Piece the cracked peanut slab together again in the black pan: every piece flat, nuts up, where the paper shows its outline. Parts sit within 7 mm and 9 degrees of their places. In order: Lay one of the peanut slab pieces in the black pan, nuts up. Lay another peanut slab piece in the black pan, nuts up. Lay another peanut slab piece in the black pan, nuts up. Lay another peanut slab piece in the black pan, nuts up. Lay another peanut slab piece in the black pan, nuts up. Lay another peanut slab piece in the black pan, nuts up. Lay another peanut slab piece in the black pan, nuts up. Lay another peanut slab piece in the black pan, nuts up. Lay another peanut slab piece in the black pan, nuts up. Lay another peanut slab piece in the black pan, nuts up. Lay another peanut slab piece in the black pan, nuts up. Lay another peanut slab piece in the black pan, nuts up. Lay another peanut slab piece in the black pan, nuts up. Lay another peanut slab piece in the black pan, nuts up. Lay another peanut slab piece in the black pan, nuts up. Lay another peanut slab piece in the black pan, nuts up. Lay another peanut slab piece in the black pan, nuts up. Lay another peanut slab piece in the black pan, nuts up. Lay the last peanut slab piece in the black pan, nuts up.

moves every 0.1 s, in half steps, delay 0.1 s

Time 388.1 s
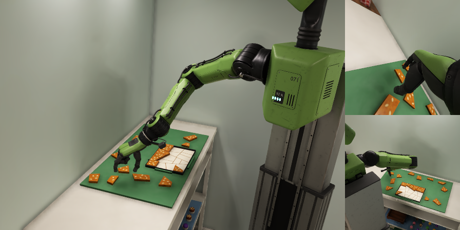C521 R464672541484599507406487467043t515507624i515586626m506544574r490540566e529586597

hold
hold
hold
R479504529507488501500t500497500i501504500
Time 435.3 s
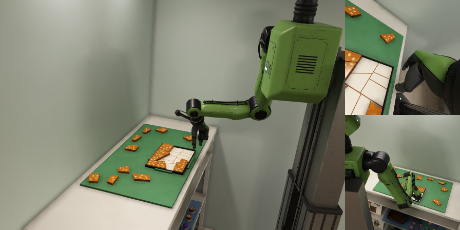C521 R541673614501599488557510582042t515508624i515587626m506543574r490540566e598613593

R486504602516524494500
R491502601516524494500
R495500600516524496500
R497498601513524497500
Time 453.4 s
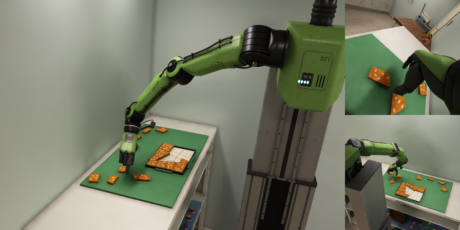C521 R462674547493600498485497401044t516506624i515587626m506543574r490540566e511573559

R416502467507516520500
R449502479503512514500
R482500493
hold
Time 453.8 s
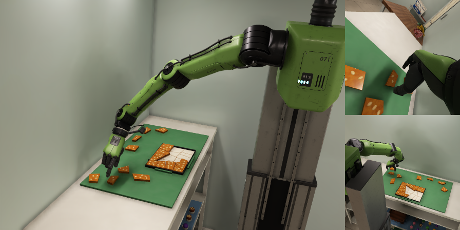C521 R450674543483599503477499403044t515506624i515587626m506543574r490540566e509575555

hold
hold
hold
hold
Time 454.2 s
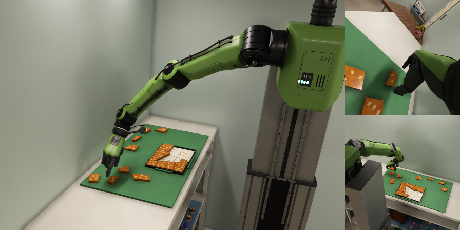C521 R450674543483599502477498403044t515506624i515587626m506543574r490540566e509575555

hold
hold
R502526500503502510500
R502552500505504520500t500503500i500498500
R504554498505504520500t500505500i500496500m500500499r500500499
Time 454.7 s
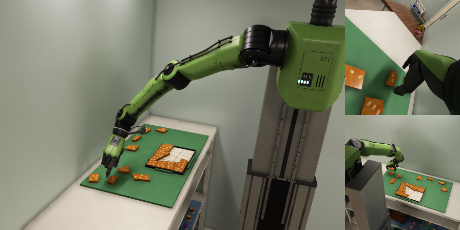C521 R450678543478597504476499403044t515506624i515587626m506543574r490540566e512580554

R504538498503502514500t500502500i500498500m500501500
R502520498t500504500i500497500m500500499
Rt500499500i500501500m500500501
R500504500500500500500r500500501
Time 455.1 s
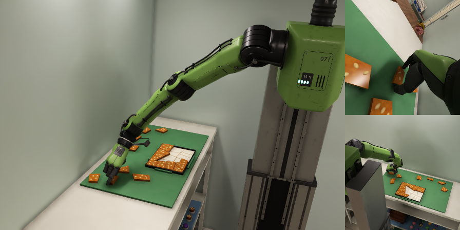C521 R450684543470595506475499403039t515509624i515583626m506544574r490540566e514585552

Rt500504500i500496500
Rt500505500i500496500
Ri500496500
Rt500505500i500495500
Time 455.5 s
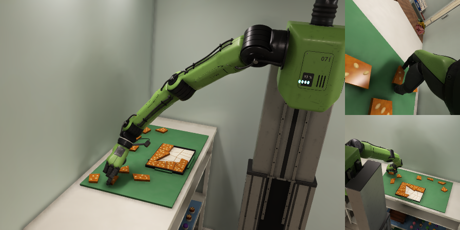C521 R450684543470595507475499403037t515510624i515581626m506543575r490540566e514584552

R498502498498500500500
Ri500495500
R500502498t500505500i500494499
hold
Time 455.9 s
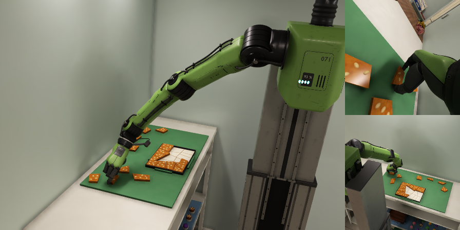C521 R450684543470595507475499403035t515510624i515577626m506543575r490540566e514584552

Rt500502500i500498500
Rt500506500i500496500m500500498r500500498
R500498498m500500497r500500497
R498482500496498494500t500507500i500495499m500500497
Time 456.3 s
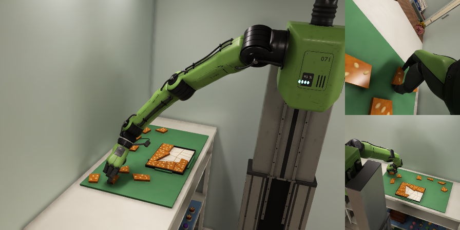C521 R450684543470595507475499403034t515511624i515575626m506543574r490540565e514584552

R496462500495496486500i500494499m500500497r500500497
R496450500495496482500m500500497r500500497
R500452500495496482500
R502470500m500500497r500501498
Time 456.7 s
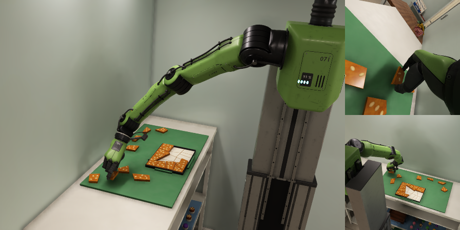C521 R450676543479598504477499403032t515512624i515575625m506544570r490540562e510576555

R502490498500500496500
hold
R500498500500500500500
hold
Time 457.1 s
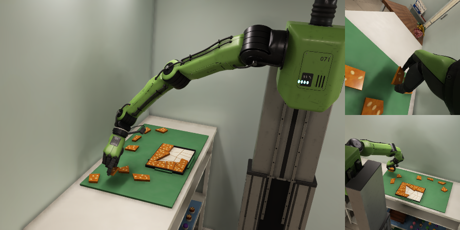C521 R450674543483598503477499403032t515512624i514575625m506544567r490541560e509575555

hold
hold
B500500496
B500500488
B500500478
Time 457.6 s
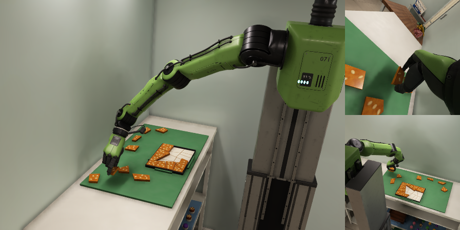C521 R450674544483598503477499403032t515512624i514575625m506544567r490541560e509575555

R502500504 B500500470
B500500461
B500500453
B500500446
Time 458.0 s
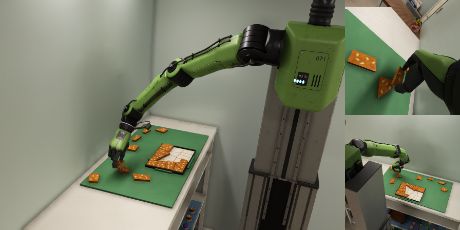C521 R456674564483598505465499406032t515512624i514574625m506544567r490541560e515575568

R500498502 B500500441
B500500435
B500500429
B500500425
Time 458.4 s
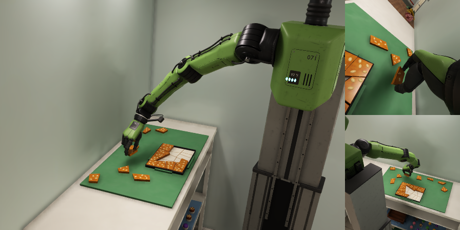C521 R468674593485598508448499415032t515512624i514574625m506544567r490541560e528575586

R502500501 B500500422
B500500420
B500500418
B500500417
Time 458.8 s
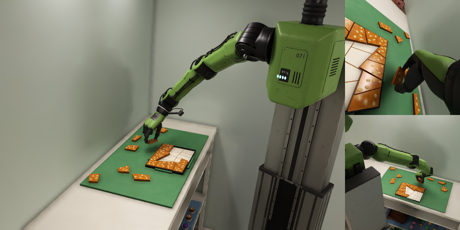C521 R492674626487598511429499430032t515512624i514574625m506544567r490541560e548575604

B500500418
B500500420
B500500422
B500500425
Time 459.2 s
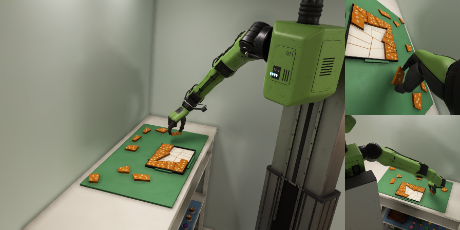C521 R523674652490598514414499449032t515512624i514574625m506544567r490541560e572575617

B500500430
B500500436
R498500499 B500500441
B500500448
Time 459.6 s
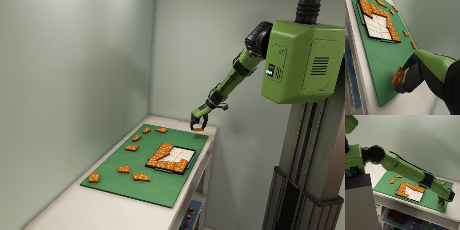C521 R552674667493598516406499467032t515512624i514574625m506544567r490541560e593575623

R498498499 B500500456
R498498499 B500500464
B500500472
R497500498 B500500480
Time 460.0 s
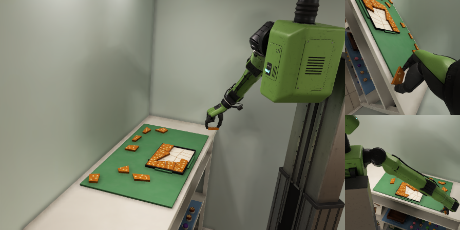C521 R569674673495598517403499477032t515512624i514574625m506544567r490541560e604575625

B500500489
hold
Rt499506500i501495500
hold
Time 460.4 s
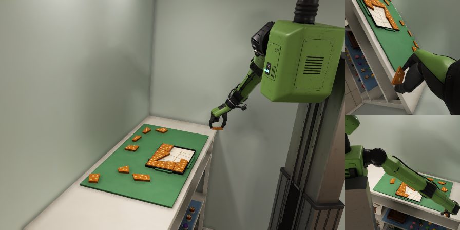C521 R573674674495598517402499480032t515512624i515575625m506544567r490541560e608575625

hold
hold
R459500497497512496500
R417498490495524493500
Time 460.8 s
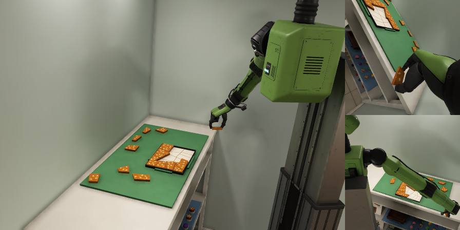C521 R570674673497599516401499483032t514513625i515575626m506544567r490541560e607574626

R403498483496530491500
R411498476498532495500
R423500471499532497500
R430500465503532499500
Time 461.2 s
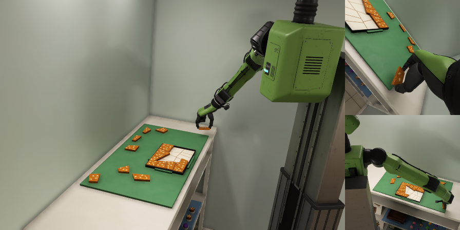C521 R551674668505599514400504507032t514513625i515575626m506544567r490541560e602568630

R439500461504534502500
R445500458503534504500
R452502454503536504500t502506499
R460502452503536506500
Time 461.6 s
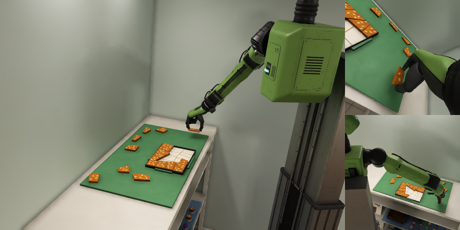C521 R539674659507599514405502532032t514513625i515575626m506544567r490541560e601568630

R467500451503536506500
R471498448503538506500
R474498446501538507500
R478498448501538507500
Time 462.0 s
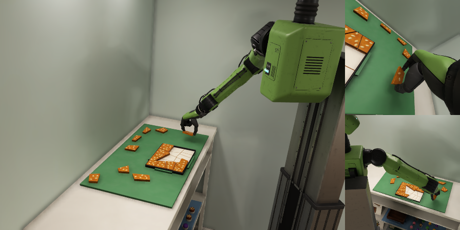C521 R532674648506599514418497558031t515513624i515575626m506544567r490541560e602574627

R482498448499538506500
R485500447498538504500
R487500448498538504500t499505500
R487500448496538503500
